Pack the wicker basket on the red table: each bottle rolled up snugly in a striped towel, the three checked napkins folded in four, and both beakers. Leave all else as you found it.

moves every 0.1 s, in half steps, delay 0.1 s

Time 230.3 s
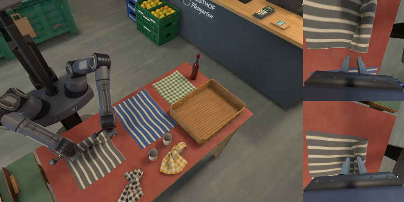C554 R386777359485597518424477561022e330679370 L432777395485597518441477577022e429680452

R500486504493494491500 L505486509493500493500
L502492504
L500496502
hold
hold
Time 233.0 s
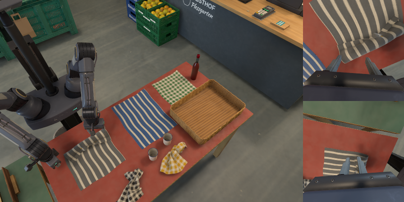C554 R368768341497600504420495560022e310669371 L410782397495600502401495485076e411667450

R480490482 L475508505500466496500
R478492481496500498500 L473508505498468496500
R478490481 L473506503498468496500
R480490482498500498500 L475506503498466496500
R482492484498500498500 L477506504498470498500
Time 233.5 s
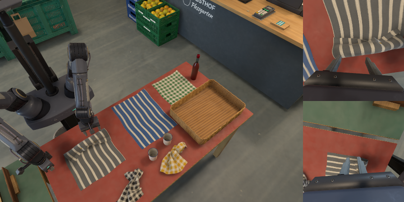C554 R362766335499600502420498560022e306668372 L403785398498600500411498454076e403665447

R485494486496500498500 L480504502500476498500
R489494493 L486504502500482498500
R492496497 L492502503500488498500
R496498500
hold
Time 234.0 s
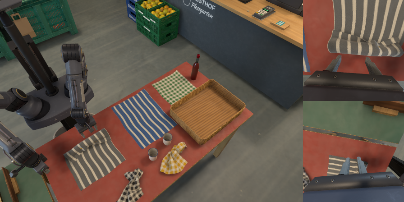C554 R359765332500600500420500560022e304667372 L399786398500600500421500438076e399664445

hold
L498504502
L498510502
L500516502
L500520504
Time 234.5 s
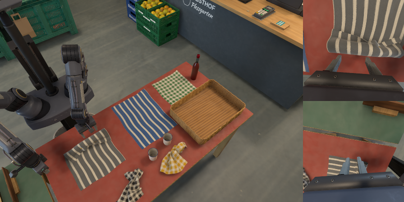C554 R359765332500600500420500560022e304667372 L399788398500600500421500439076e399665443

L500518504498500502500
R500498502 L500510502
L500504502
hold
L500500502
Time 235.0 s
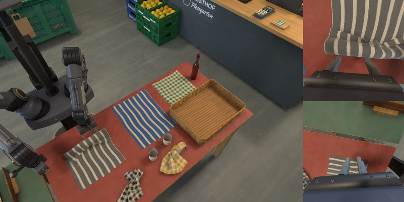C554 R359765332500600500420500560022e304667372 L399791398499600499421499439076e400667442

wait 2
L500500502
L500502502
L500506502502502498500
L502508502
hold
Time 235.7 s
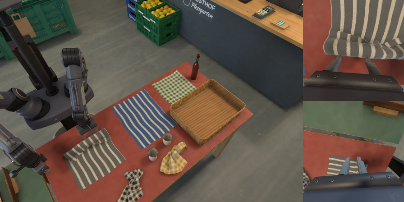C554 R359765332500600500420500560022e304667372 L399793398500600500421500439076e399668440

L500502502
L500502502
hold
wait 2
L502498500
L504498496500498500500
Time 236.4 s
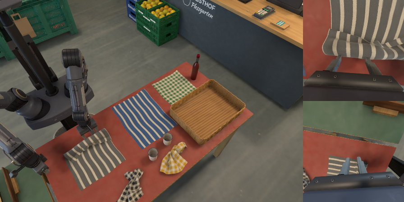C554 R359765332500600500420500560022e304667372 L399793398500600500421500439076e399668440

L507498493
L509496491
L509496489
L509498489
L509498489
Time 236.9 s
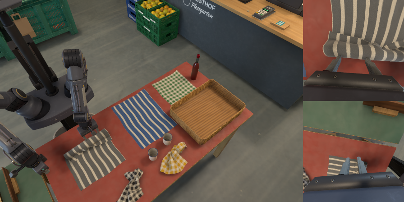C554 R359765332500600500420500560022e304667372 L401792396500600500421500439076e401669440

L509498489
L509498489
L509498489
L509500489
L511498489
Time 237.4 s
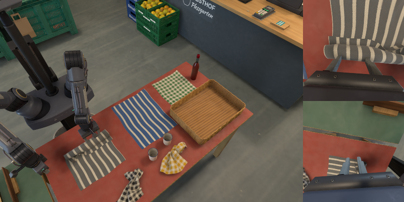C554 R359765332500600500420500560022e304667372 L404792392500600500421500439076e402670438

L511498489
L509500489
L507500493
L504498496
L502498498
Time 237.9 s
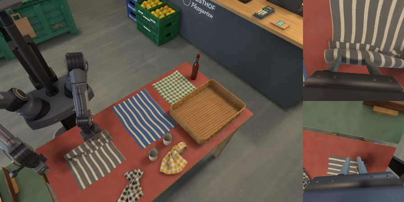C554 R359765332500600500420500560022e304667372 L407792389500600500421500439076e403672437

hold
hold
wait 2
L500500500498500500500
L502500496
L507500493
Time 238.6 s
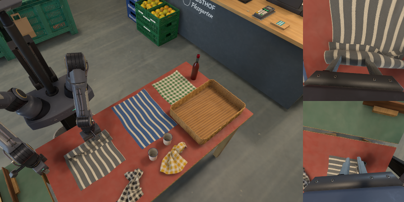C554 R359765332500600500420500560022e304667372 L407792388500600500421500439076e403672437

L509500489
L509500489
L509500489
L509500489
L511500489
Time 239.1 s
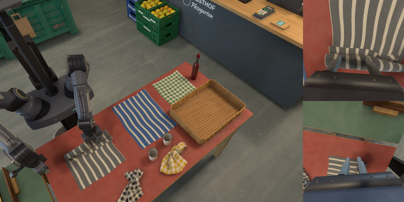C554 R359765332500600500420500560022e304667372 L410792384500600500421500439076e405674435

L511500489
L510500487
L509500489
L509502491
L507502493
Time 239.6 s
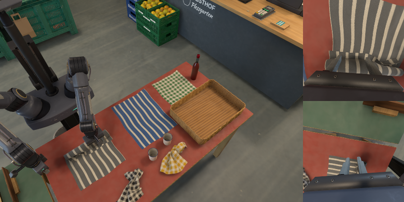C554 R359765332500600500420500560022e304667372 L413793381500600500421500439076e406676434

L505500494
hold
L502498500
hold
L500500502
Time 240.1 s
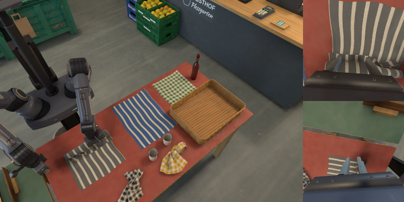C554 R359765332500600500420500560022e304667372 L414793380500600500421500439076e406677433

hold
hold
L500492502
L500486504
L497482506
L495480509
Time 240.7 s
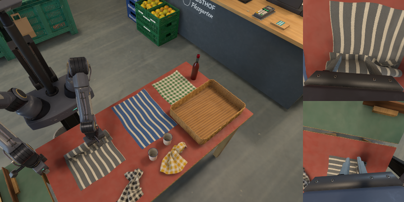C554 R359765332500600500420500560022e304667372 L414791380500600500421500439076e406676434

L490484515
L486492519
L481496524
L481498526
L481498524
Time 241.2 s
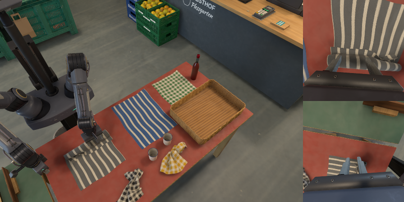C554 R359765332500600500420500560022e304667372 L410789385500600499421500439076e404672438

L481500524
L486500521
L490498515
hold
hold
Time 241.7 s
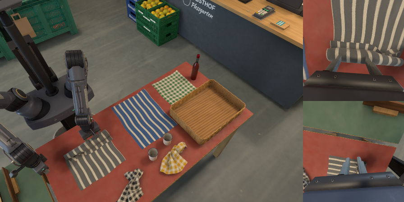C554 R359765332500600500420500560022e304667372 L406789389500600499421500439076e403670439

hold
L495500509
L490500515
L483500522
L481502526
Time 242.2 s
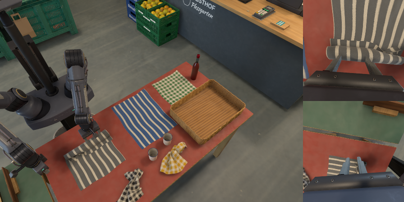C554 R359765332500600500420500560022e304667372 L404789392500600500421500439076e402668440

L483506524502500500500
L486512521
L490516513
L497514506
L500508502
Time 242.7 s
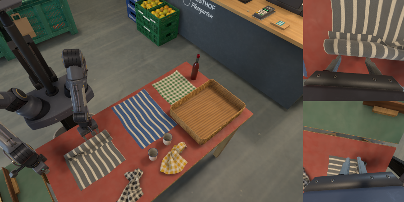C554 R359765332500600500420500560022e304667372 L401792396500600501421500439076e400669439

hold
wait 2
L500500500
L502502498
L505502494
L507502491
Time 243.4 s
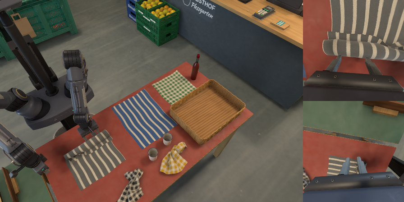C554 R359765332500600500420500560022e304667372 L402793395500600501421500439075e401669439

L509502491
L511502491
L511502489500498500497
L511502489500498500490
L511504489500500498490
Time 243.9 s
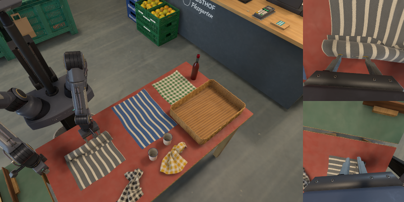C554 R359765332500600500420500560022e304667372 L404793393499600501421500439076e402671438

L511504489500500498490
L511504489
L513504489500498500510
L511504489
L511504489500500498500
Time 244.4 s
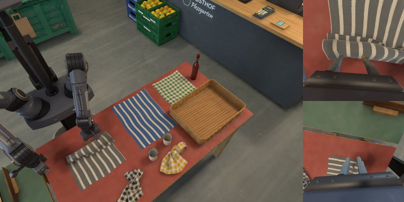C554 R359765332500600500420500560022e304667372 L407793389499600500421499438075e404673436

L511504489
L511504489
L511504489
L511504489
L511504489
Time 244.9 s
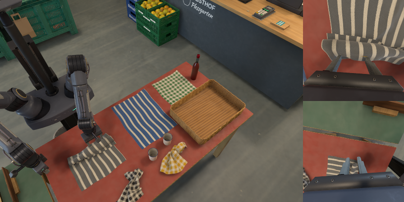C554 R359765332500600500420500560022e304667372 L409793386499600500421500439075e405674435

L511506489
L511506489
L513504489
L513504489
L511506489
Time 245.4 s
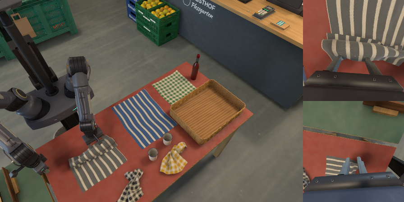C554 R359765332500600500420500560022e304667372 L412793382499600500421500439076e406676434

L511506489
L511506489
L511506489
L509506493
L506506497
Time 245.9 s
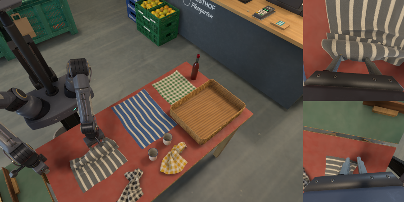C554 R359765332500600500420500560022e304667372 L414793379499600500421500439075e407678432

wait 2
L504506502
hold
L500498502500500500503
L502496502500498498500
L502492504
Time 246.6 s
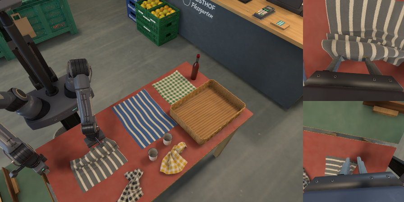C554 R359765332500600500420500560022e304667372 L414793379499600500421500439076e407678433

L499482506500500498500
L499474506498504498500
L498472504498510496500
L498478504499518494500
L498486502499524494500
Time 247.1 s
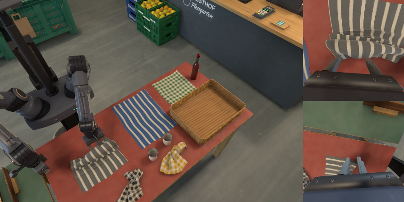C554 R359765332500600500420500560022e304667372 L414788379503600499417502445079e405674435

L498492502499528492500
L498496502499530490500
L498496500499532490500
L498496500499534492500
L498496500499534492500
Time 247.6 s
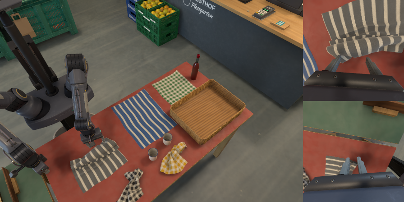C554 R359765332500600500420500560022e304667372 L413786379510599497405509471079e403672436

L498498500499532492500
L498498500499532490500
L498496502499532490500
L498496500499532492500
L498498500499532492500
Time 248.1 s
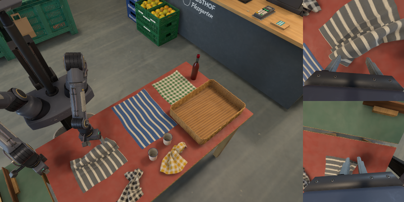C554 R359765332500600500420500560022e304667372 L413786379517598492401517501079e402671437

L498498500499532490500
L496496500499534490500
L496496500499534492500
L498498500499532492500
L498498500499532492500
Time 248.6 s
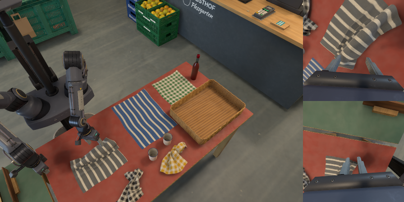C554 R359765332500600500420500560022e304667372 L412785378522596485409525532079e401670438

L498496500499532490500
L496496500499532490500
L496496500499532492500
L496496500499532492500
L498498500499532492500
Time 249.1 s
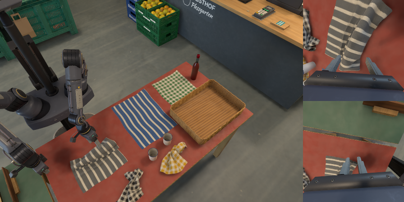C554 R359765332500600500420500560022e304667372 L412785377524594477425533558079e400668440

L496498500499530492500
L498498500499526492500
L498496500499520494500
L498498502498514498500
L500498502500508498500
